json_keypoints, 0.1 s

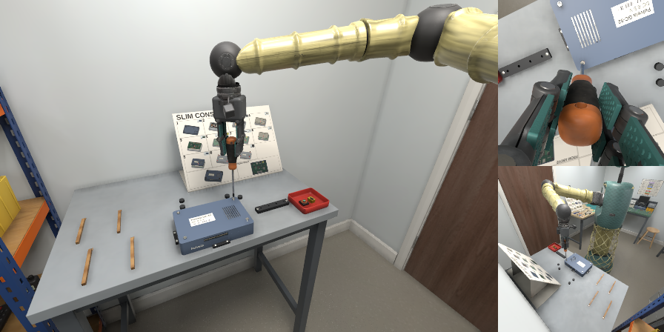R 763 -343 224, -1 -3 -100, 90 43 -2, 30. Base. Camera 329 110 472, 57 -70 -44, -77 -63 1
{"arm": {"points": [764.0, -339.9, 344.0, 740.5, -354.1, 224.5, 785.7, -332.5, 223.6]}, "base": [0.0, 0.0, 0.000]}

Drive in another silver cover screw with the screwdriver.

{"arm": {"points": [763.5, -338.8, 344.5, 751.4, -358.6, 224.9, 777.0, -325.8, 224.2]}}
